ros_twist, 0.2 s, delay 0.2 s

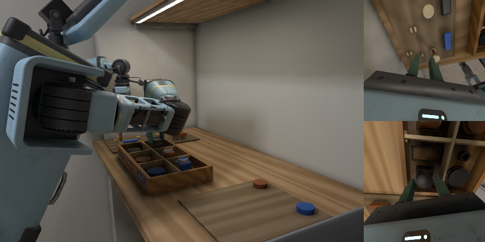R 505 108 67, 0 -1 -100, -100 -8 0, 48. L 491 353 154, 0 0 -100, -64 -77 0, 24. Base. Camera -84 -843 358, 59 78 -19, 79 -61 -4

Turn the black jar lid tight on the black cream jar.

right_twist: {linear: {x: 0.000, y: 0.000, z: 0.000}, angular: {x: 0.04, y: 0.03, z: 0.74}}
right_gripper: {position: 0.048}
left_twist: {linear: {x: 0.000, y: 0.000, z: 0.000}, angular: {x: 0.00, y: 0.00, z: 0.00}}
left_gripper: {position: 0.024}
cmd_vel: {linear: {x: 0.000, y: 0.000}, angular: {z: 0.00}}
